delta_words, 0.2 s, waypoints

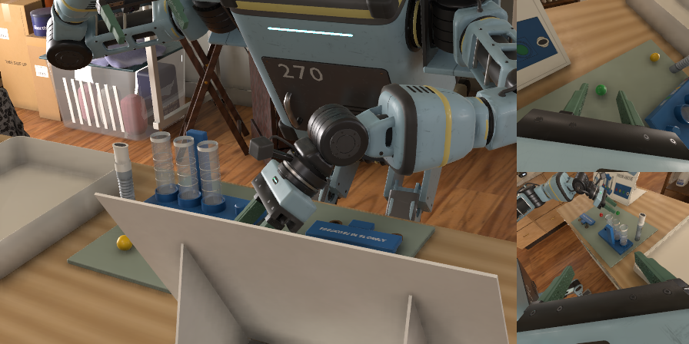R -212 399 1467, 41 60 -69, -87 2 -50, 110. L -68 599 1040, -70 69 -17, -23 0 97, 52. Camera 657, -3 42 91, 100 6 0

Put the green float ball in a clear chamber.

R right 0 L left 13 down 20 near 4 tipaway 0
